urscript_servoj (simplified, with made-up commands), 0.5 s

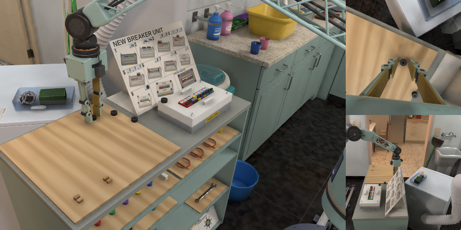R joints -29 61 62 0 56 14, 911 489 869, 0 0 -100, 26 -97 0, 41. Torso joints 126. Base. Camera 85 1038 1511, 52 -65 -55, -75 -65 6
servoj([-0.5063, 1.0650, 1.0904, 0.0017, 0.9858, 0.2423])
rq_move(196)
set_torso([0.126])
set_base([0.000, 0.000, 0.0000])

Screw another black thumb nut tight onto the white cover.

servoj([-0.5055, 1.0631, 1.0942, 0.0039, 0.9805, 0.2404])
rq_move(237)
